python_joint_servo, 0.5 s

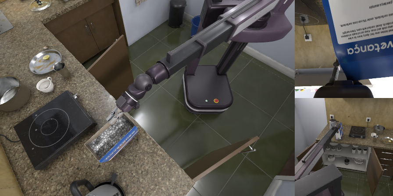R joints 51 165 167 15 -21 -16, 694 -760 631, 66 -67 -34, 71 71 0, 5. Torso joints 665. Camera 873 -586 1171, -46 -5 -89, -3 100 -4
arm.servo_j([0.886, 0.165, 0.167, 0.266, -0.362, -0.281])
arm.gripper.move(0.005)
torso.move(0.665)

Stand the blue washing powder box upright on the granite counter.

arm.servo_j([0.911, 0.165, 0.167, 0.282, -0.436, -0.301])
arm.gripper.move(0.000)
